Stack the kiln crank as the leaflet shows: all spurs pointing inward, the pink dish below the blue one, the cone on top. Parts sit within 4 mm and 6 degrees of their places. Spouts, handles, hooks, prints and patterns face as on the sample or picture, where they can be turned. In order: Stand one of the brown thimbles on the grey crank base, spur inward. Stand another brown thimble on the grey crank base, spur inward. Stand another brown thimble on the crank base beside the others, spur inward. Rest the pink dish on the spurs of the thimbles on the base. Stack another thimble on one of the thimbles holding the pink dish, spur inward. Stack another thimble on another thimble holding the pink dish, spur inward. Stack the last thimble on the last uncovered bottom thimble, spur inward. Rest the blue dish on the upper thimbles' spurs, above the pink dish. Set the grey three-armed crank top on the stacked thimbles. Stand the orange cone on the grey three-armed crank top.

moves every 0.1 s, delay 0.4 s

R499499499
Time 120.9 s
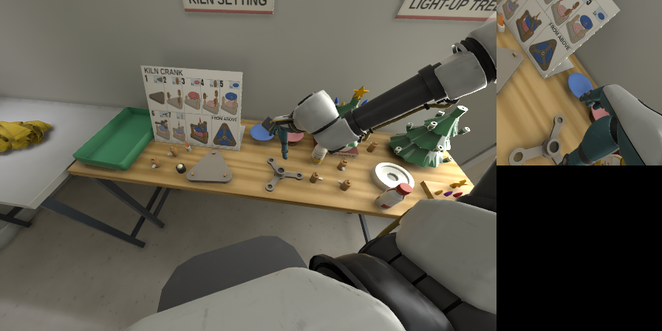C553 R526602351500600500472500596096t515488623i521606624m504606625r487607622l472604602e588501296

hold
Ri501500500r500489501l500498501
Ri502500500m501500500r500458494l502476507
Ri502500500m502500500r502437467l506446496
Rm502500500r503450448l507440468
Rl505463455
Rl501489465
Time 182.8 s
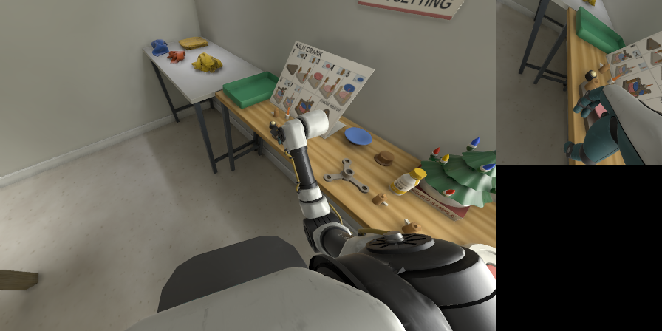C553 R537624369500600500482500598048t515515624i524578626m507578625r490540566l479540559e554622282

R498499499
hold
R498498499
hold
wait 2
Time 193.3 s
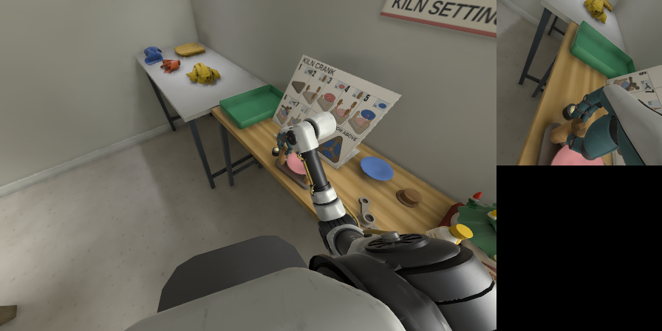C553 R537625366498600500462499592023t515526624i524564626m506565625r490543556l478542551e564621280

Rt499500500i500499500m500499500r501500499
Rt500498500i500502500m500502500
Rt500496500i500504500m500504500
Rt500494500i500509500m500508500r500499502l500499501
Rt500496500i500507500m500506500r500498504l501497503
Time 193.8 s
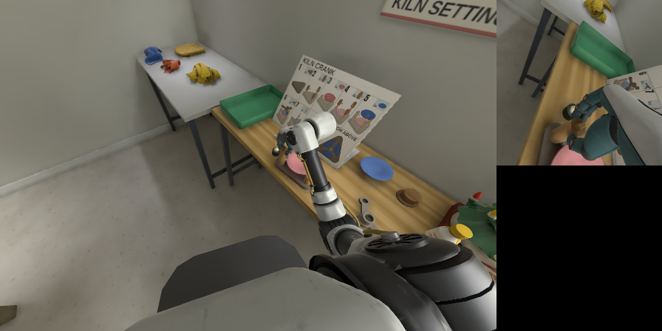C553 R537625366498600500462499592024t515526624i524564625m507565625r490543556l478542551e565621280

Rt500499500i500504500l501498505
Rr500499506l500499503
R499494499t501495500i500505500m499505500l500500502
R499486499r499499505l500500502
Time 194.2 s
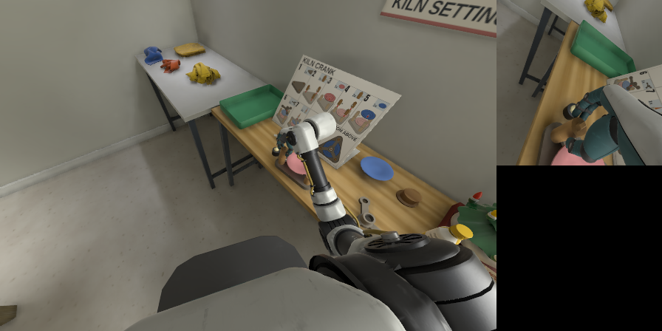C553 R537626366498600500462499592035t514521624i524571626m507571625r491542557l478541552e565621280

R499476500r499500502
R499468500500501500500r500500502l500500502
R499467505500503500500r500500501
R500471515500506500500l501500502
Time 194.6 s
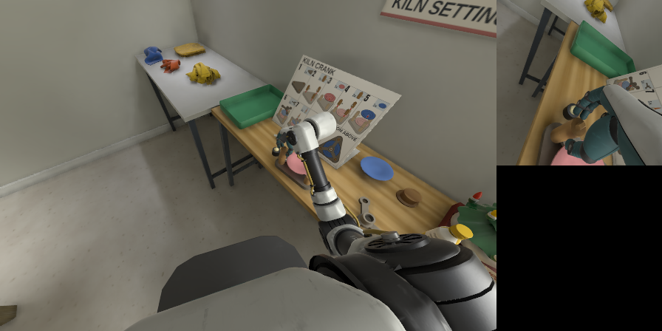C553 R537625366498600500462499592043t515518624i524576626m506576625r491541563l478539556e565621280

R501485528500508500500
R502503539500510500500
R503517545500511499500
R503521547500511499500
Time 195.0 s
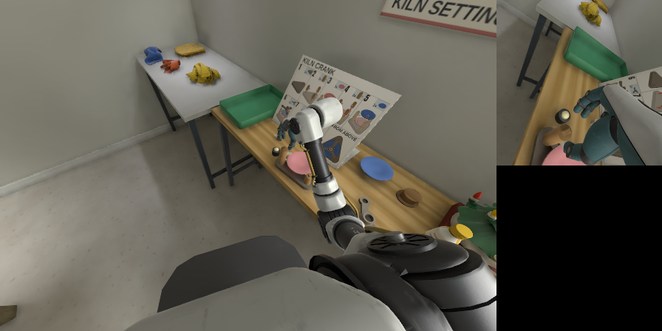C553 R538613368498600500464499593048t515515624i524578626m506578625r490540566l478539558e564618287

R503521547501511499500
R504521547501511499500
R504522544501511498500
R503523540501510498500
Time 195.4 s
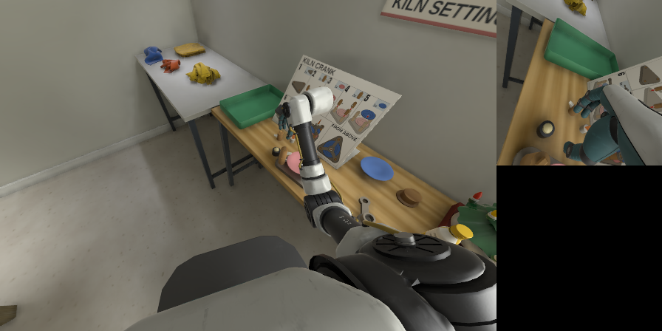C553 R539615384498600499478500597048t515515624i524578626m506578625r490540566l479539559e555613296

R501522530501508499500
R501519516501505499500
R500514504
R500506499501501500500
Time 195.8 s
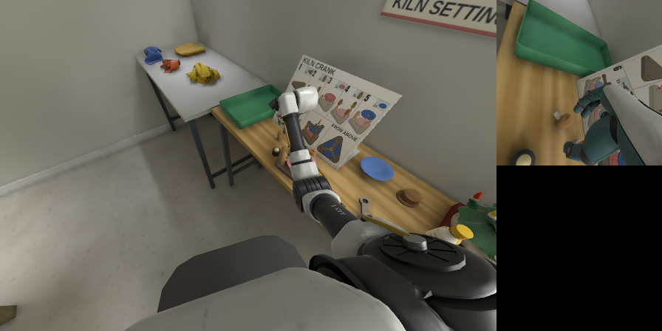C553 R541624403499600499493501600048t515515624i524578626m506578625r490540566l479539559e546607304

hold
R500498499
hold
R499500499t500501500i500499500
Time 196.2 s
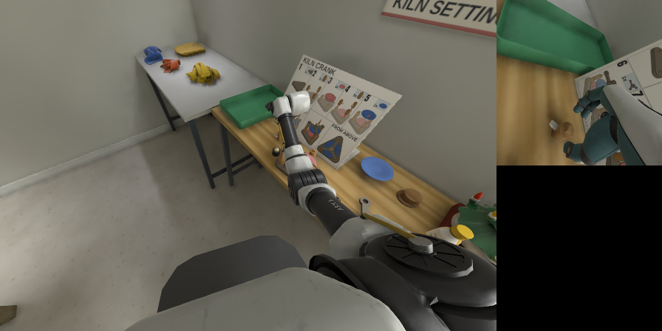C553 R541632409500600499499501600048t515515624i524578626m506578625r490540566l479539559e542603308

R499504499t500506499i500497499m500497499
R499509498t500505500i500496500m500496500
R499514498t500506500i500497500m500497500
R500515499t500503500i500496500m500497500
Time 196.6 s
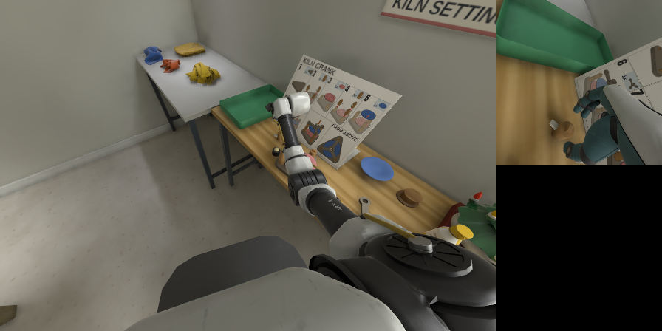C553 R541632409500600500499500600048t515515624i524578626m506578625r490540566l479539559e542603308

R500515499t500503500i500495500m500495500
R499511499t500506499m500496499r500500499l500500499
R499506498t499503500i500496500m500497500r500499500l500500501
Rt499503500i500495500m500496500r500500501l500500501
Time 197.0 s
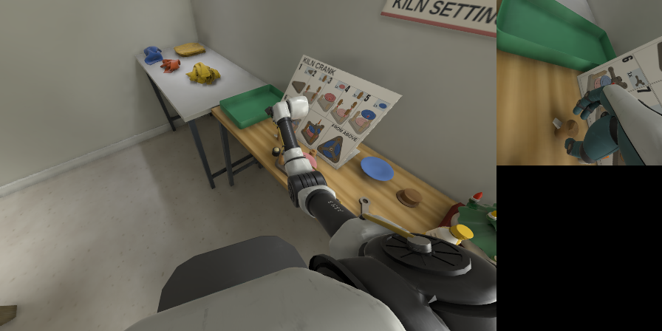C553 R541637409500600500499500600038t515521624i524574625m506574625r490540566l479539559e542604307

Rt500502501i500495500
Rt500503500m500496500
Rm500499500r500500499
R499497499t501511497i499495498m500496498r500500497l500500498
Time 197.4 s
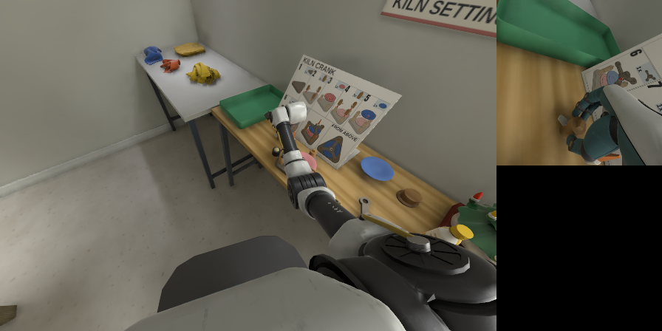C553 R541642409500600500499500600029t515526624i524568625m506570625r490540566l479539559e542605306

R499490499t502518494i499491497m500493497l501500497
R499481499t502518494m500492497r500500497
R499469499501498500500t502519494i498489497m500491497r500500497l501501497
R500462498500496500500r500500497
R503454495500492500500r500500497l500500498
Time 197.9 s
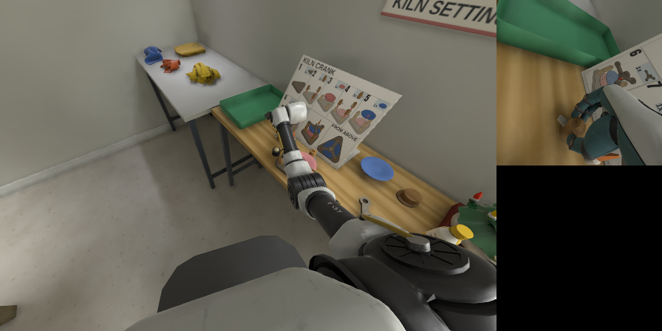C553 R541641409500600500499500600024t515527624i524566625m506566625r490540566l479539559e542605306

R506453491500489500500r500500497l500500498
R515464481500485500500
R524478472500483500500t501518495r500501497l500501498
R530489465500481500500
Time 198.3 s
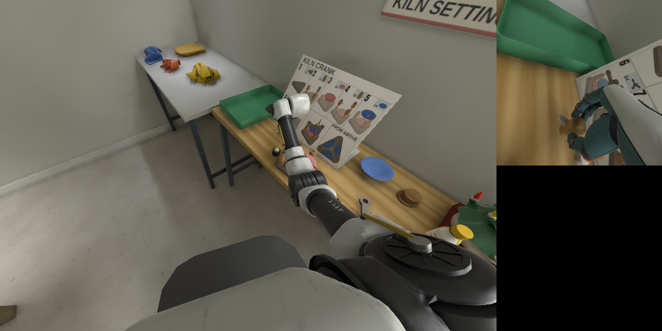C553 R541631409500600500497500600022t515528624i524565625m506566624r490540562l479540556e543603308

R531492464500481500500
R530494463499480500500t501517495i499491498m500493498r500501499l500501498
R530494464499481501500
R530494464499481501500t501516496r500501499
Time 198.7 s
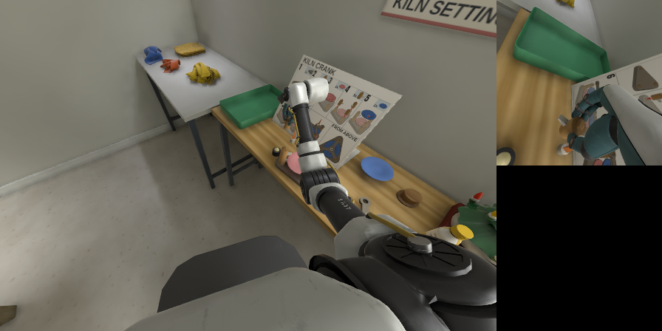C553 R547617403500600500477500597022t515528624i523565625m506566624r490540559l479540553e554603307

R530494464500481501500t501515496r499501499
R528497466500482500500t501513497i499492498m500494498r499501499
R525500470499483500500i499493498
R515507481499488501500t501512497m500495498
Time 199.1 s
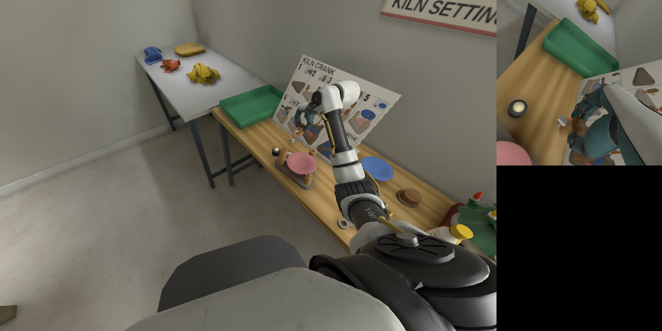C553 R559615389501600501452500588022t515528624i524565625m506566625r490541557l478541551e578602297

R507511491500493501500t501511497i499494498r500501500
R501510497
hold
hold
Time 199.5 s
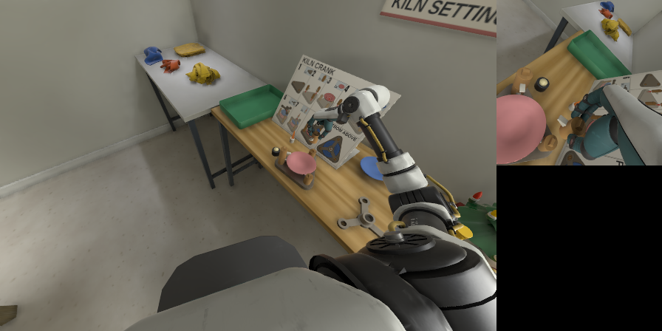C553 R571614376501600500431500572023t515528624i524565626m506566625r490542556l478542551e602589285

Rt501513496
R499498499i499493498
R499502499t502514496m500494498
R498508499500499500500t502515496i498492498m500493498
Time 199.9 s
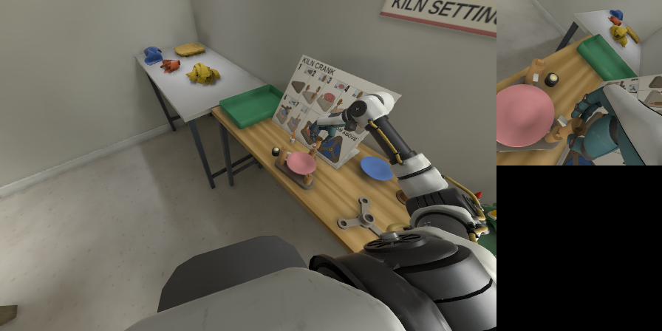C553 R573618373500600500427500568023t515528624i524565625m506566625r490543556l478542551e606586281

R498512500t502516496i498491498
R498512500
R498511499
R499509499t501514496i499492497
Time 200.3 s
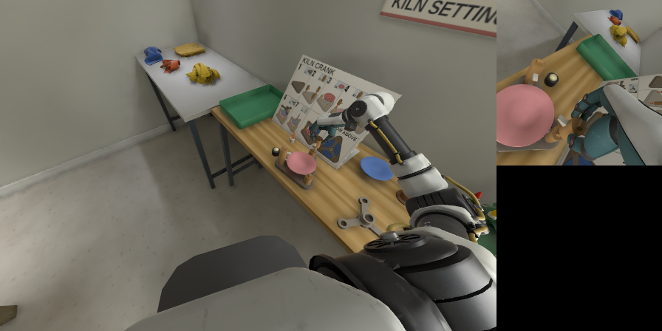C553 R573618373500600501427500568023t515528624i524565625m506566625r490543556l478542551e606587282

R499506499t501513497m500494498
R499502499t501512497i499493498m500495498
hold
hold
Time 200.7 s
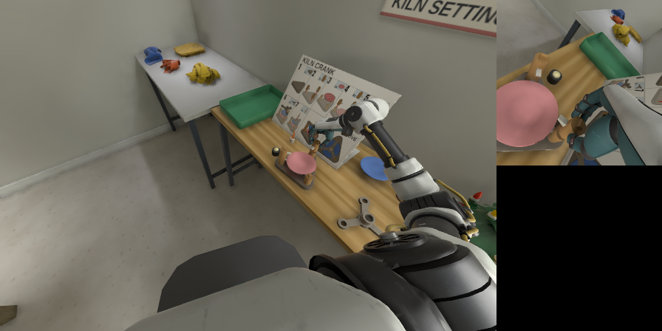C553 R572624373500600500426499567023t515528624i524565626m506566625r490543556l478542551e604590281

Rt500506498i499496499m500497499
Rt500499500i500500499m500499500
Rt500498500i500502500m500502500
Rt500497500i500504500m500505500
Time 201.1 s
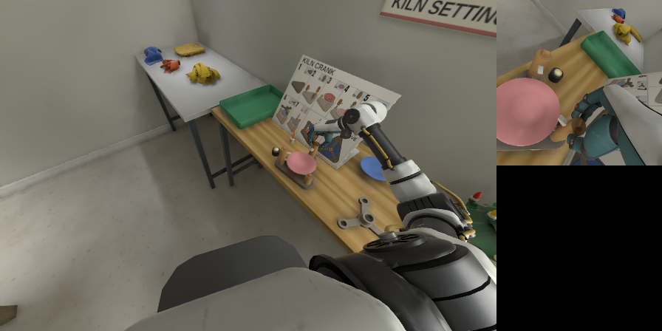C553 R573625373500600500426499567023t515528624i524565625m506566625r490543556l478542551e604591281

Rt500495500i500507500m500507500r500499502l500499501
Ri500505500m500505500r500500504l501497503
Rm500502500r500499504l501498505
Rr500497504
R499494499t500494500i500506500m500505500r500497504l500500502
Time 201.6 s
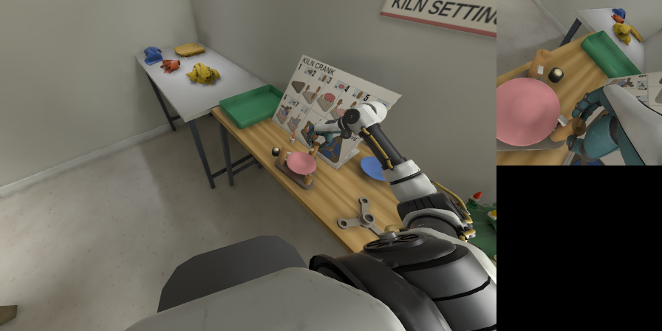C553 R573626373500600500426500567029t515524624i524568625m506569625r490543556l478542551e604591281

R499487499r500499504l500500502
R498479499500501500500r500501503
R497472499500502500500r500500502l501500502
R492470498500505500500r500500502
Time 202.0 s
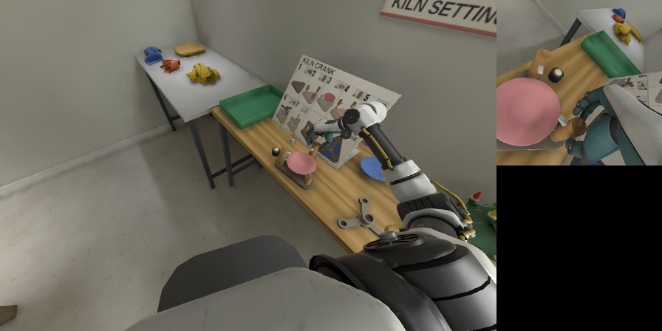C553 R573626373500600500426500567037t515521624i524572625m506573625r490541561l479539556e604591281

R484473497500509500500l500500502
R480480496500510500500
R483486496500509500500l500500501
R490491497500506500500
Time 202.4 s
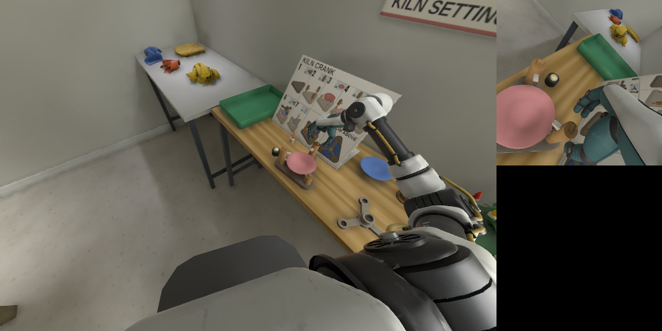C553 R572617373500600500428500569048t515515624i524578625m506578625r490540565l479539558e606587282

hold
hold
R499499500
hold
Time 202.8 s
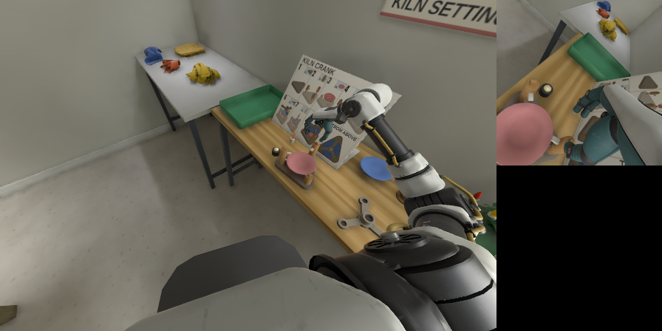C553 R566610372500600500437500578048t515515624i524578625m506578625r490540566l478539559e606587282

hold
hold
B496499498
B490498495
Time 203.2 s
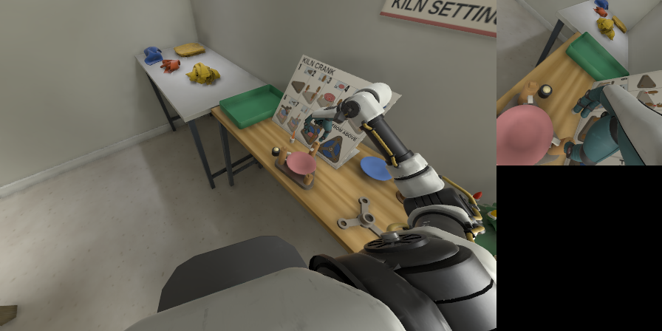C553 R565610372500600500438499578048t515515624i524578625m506578625r490540566l478539559e605587282

B482496492
B474494488
B467492485
B461491482
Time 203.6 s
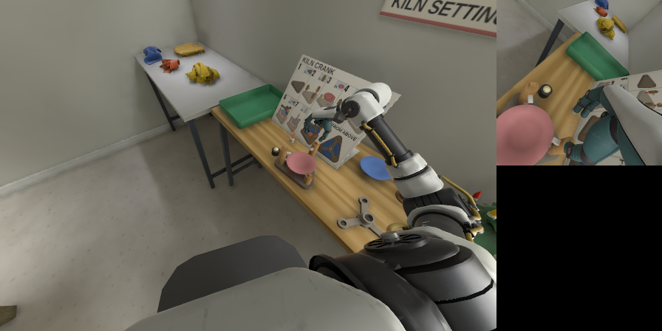C553 R565610372500600500438500578048t515515624i524578625m506578625r490540566l478539559e606587282

B455490479
B450489476
B446488474
B442488473
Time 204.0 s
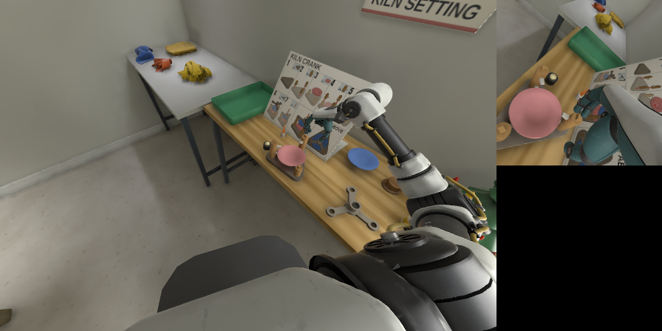C553 R566610371500600500438500578048t515515624i524578625m506578625r490540566l478539559e605586283

B440487472
B437487470
B437486470
B437487470
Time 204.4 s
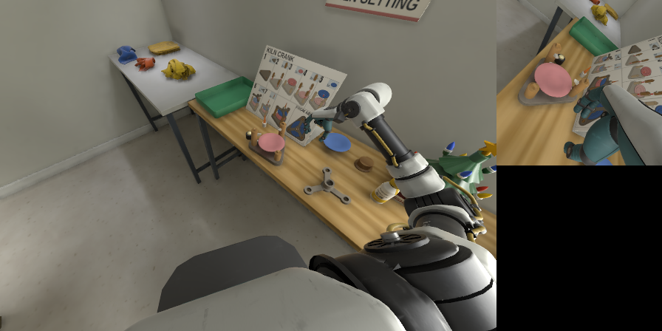C553 R565610372500600500438500578048t515515624i524578625m506578625r490540566l478539559e604587285

B439487471
B442488473
B445488474
B448488475
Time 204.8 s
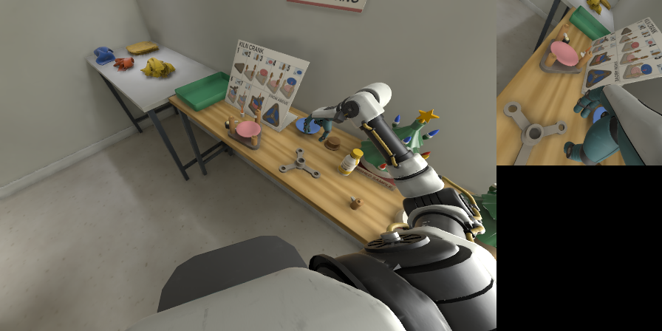C553 R565610372500600500438499578048t515515624i524578625m506578625r490540566l478539559e603587286

B453489478
B458491481
B465493484
B472494486
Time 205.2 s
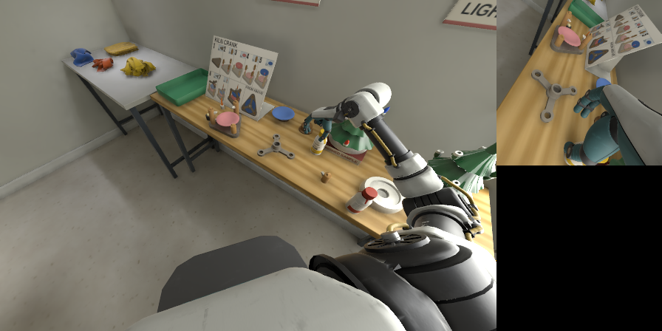C553 R565609372499600501438499578048t515515624i524578625m506578625r490540566l478539559e603587286

B479495490
B487497494
B494498497
hold
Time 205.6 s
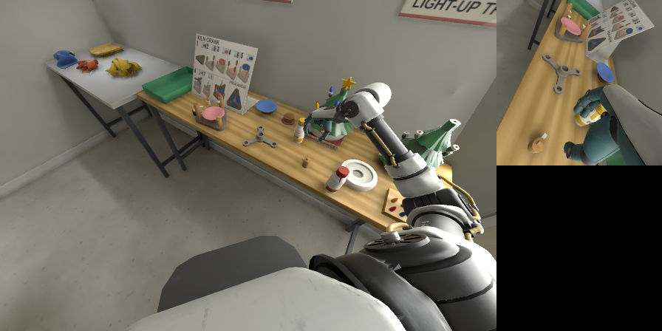C552 R565609372499600501438499578048t515515624i524578625m506578625r490540566l478539559e603588285

hold
hold
hold
hold
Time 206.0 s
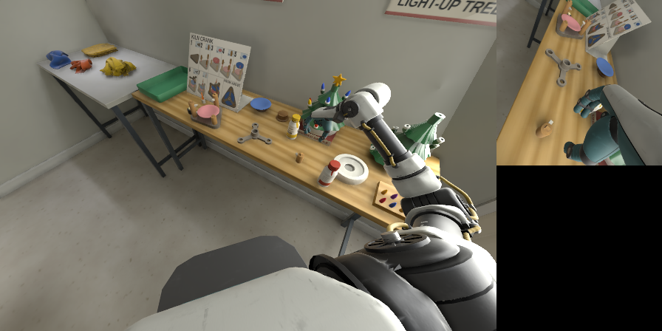C552 R565610372499600501438499578048t515515624i524578625m506578625r490540566l478539559e604588283

R498505498500503500500
R496513499500506500500
R492525499500510500500
R491532499500514500500
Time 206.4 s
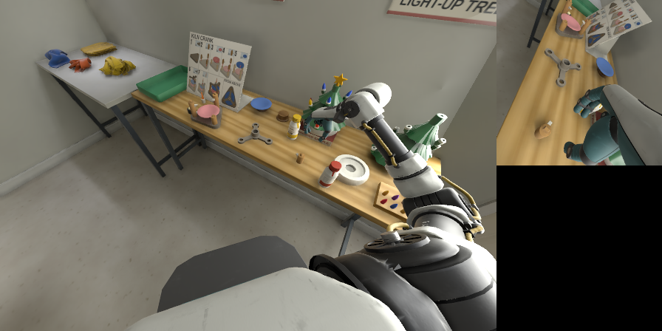C553 R565610372500600500438500578048t515515624i524578625m506578625r490540566l478539559e605587282

R490537498500515499500
R491535497500515499500
R493528498500512499500
R495518499500508500500
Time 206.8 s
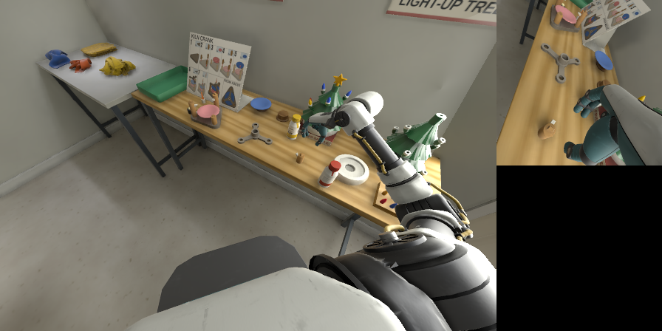C553 R564617372499600500446500584048t515515624i524578625m506578625r490540566l478539559e603592281

R497509499
R499502499
hold
hold
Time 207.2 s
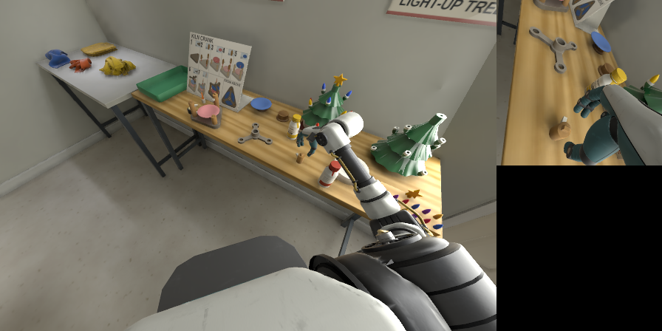C553 R561630371500600500463500593048t515515624i524578625m506578625r490540566l478539559e594606277

hold
hold
hold
R499498500
hold
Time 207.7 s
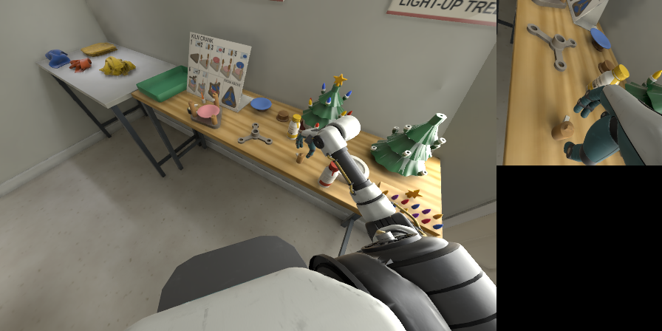C553 R561632371500600500465500594048t515515624i524578625m506578625r490540566l478539559e592608276

R499498500
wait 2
R498504500t500501500
R498511499t501506500i499498500m500498500r500500499
R499516499t500505500i500496500m500496500r500500499
R500516499t500505500i500497500m500497500
R499514500t500503500i500496500m500496500r500500501
R499511500t500504500i500494500m500495500
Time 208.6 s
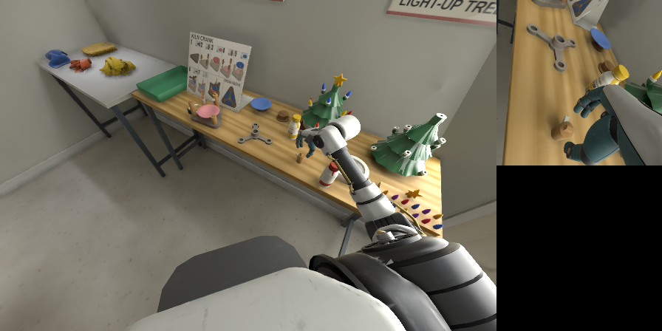C553 R561632371500600500465500594048t515515624i524578625m506578625r490540566l478539559e591608276

R499507499t501508499i500496500m500496499r500500499l500500499
Rt500503500i500497500m500496500r500500499l501500500
Rt500503500i500496500m500496500r500500499
Rt499502501r500500501
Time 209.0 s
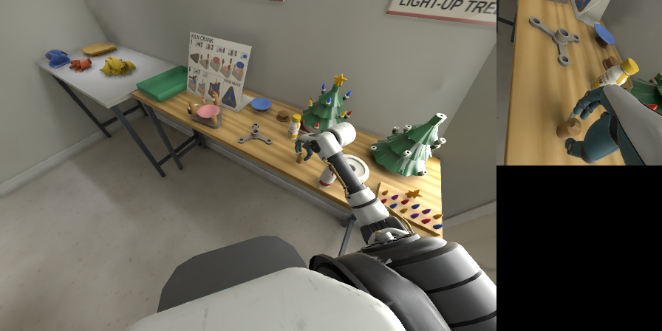C553 R561639371500600500465500594038t515521624i524574625m506574625r490540566l478539559e589611274

Ri500496500m500496500
R499497500t500503499i500499500m500499500
R499490500t501512496i499496498m500495498r500500497l500501498
R498480500t502519494i499492498m499492497l500500497
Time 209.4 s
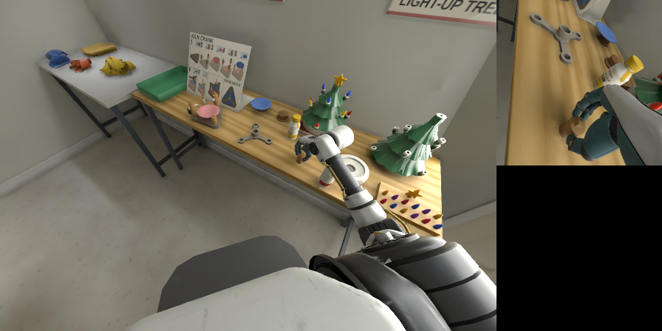C553 R561641371500600500465500594028t515526624i524569625m506568625r490540565l479539559e588612273

R495470503501502500500i499491498r500500497
R492463507500504500500t502517495i499491498m500491497r500500497l501500498
R489458511500505500500t502519494i498489497m500490496r500500497l501501498
R488457513500505499500r500500497l501501498
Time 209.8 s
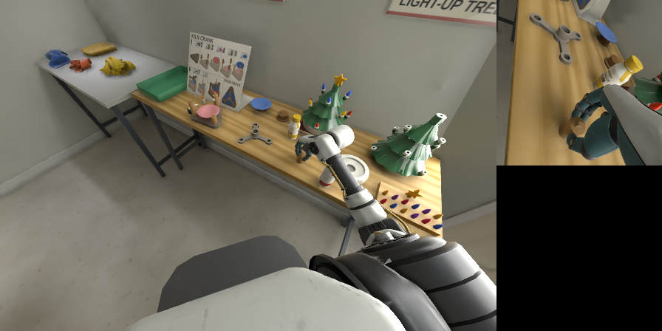C553 R561640371500600500465500594024t515528624i524567625m506567625r490540566l479539559e588612274

R489465511500504499500r500500497l500500498
R492475507500503500500
R496487503t502518494i499490497m500491497r500501497l500500498
R499494500
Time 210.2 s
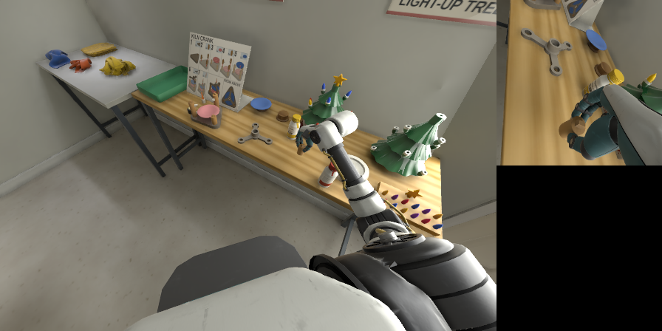C553 R558627374500600500469500595022t515529624i524566625m506566625r490540561l479540555e586610280

hold
Rt502517495r499501499l500501499
hold
R498498499 B502501502
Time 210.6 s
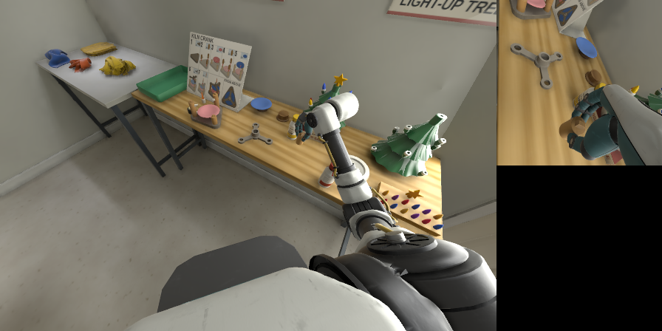C553 R556616377500600500473500596022t515529624i523566625m506566625r490540558l479540553e580609288

Rt501517495i499491498m500492497r500502499l500501499 B508502507
B516504515
Rt501516496i499492498 B525507524
B533510532
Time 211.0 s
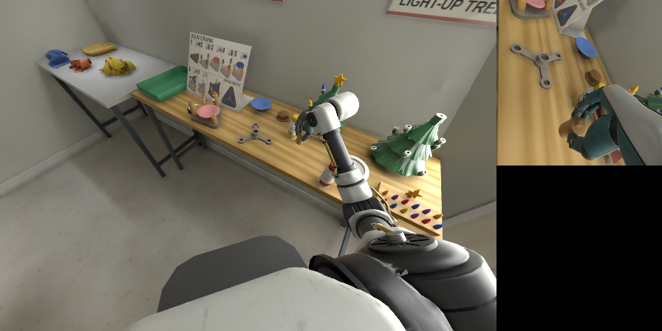C553 R556616377500600500473500596022t515529624i524566625m506566625r490541557l478541552e580609288

Rt502515496m499493498 B540512538
Rt502514496i498493498 B544513542
B546514545
Rt501513496i499494498 B547515547
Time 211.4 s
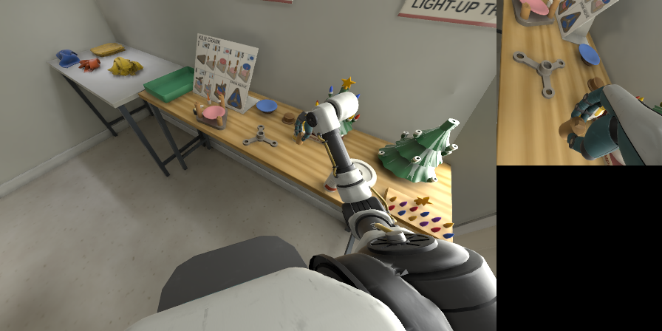C552 R555616378500600501473499596022t515528624i524566625m506566625r490543556l478542551e578609290

Rt501513497m500494498 B546515545
Rt501512497 B544514543
Rt501513496i499493498 B541512539
Rt501514496 B536510535
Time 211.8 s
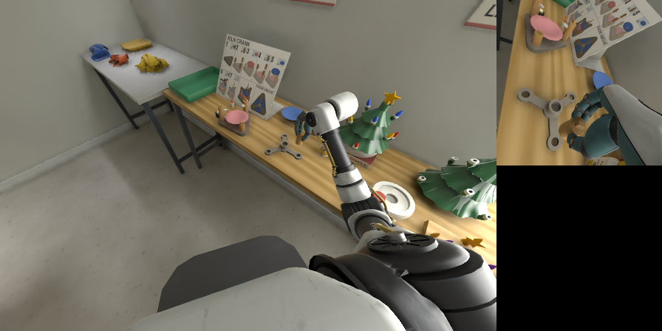C553 R555616377500600500473500596023t515528624i523566625m506565625r490543556l478542551e579609288

B529508528
Rt501515496m500493497 B521506521
Ri499492498 B512504512
hold
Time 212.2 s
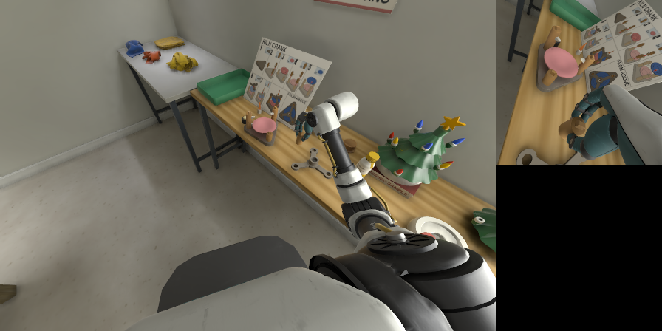C553 R555616377500600500473500596023t515528624i524566625m506566625r490543556l478542551e580609288

hold
hold
hold
hold
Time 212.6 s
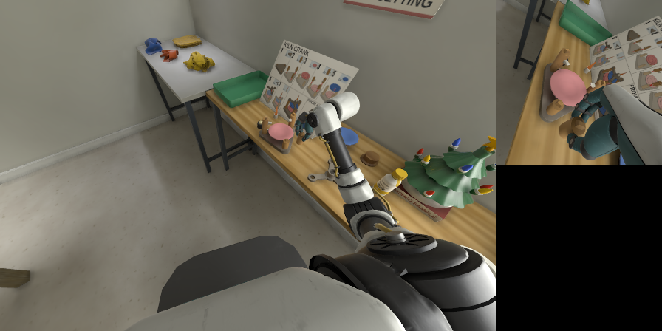C553 R556616376500600500473500596022t515528624i524566625m506565625r490543556l478542551e581609286

hold
hold
hold
hold
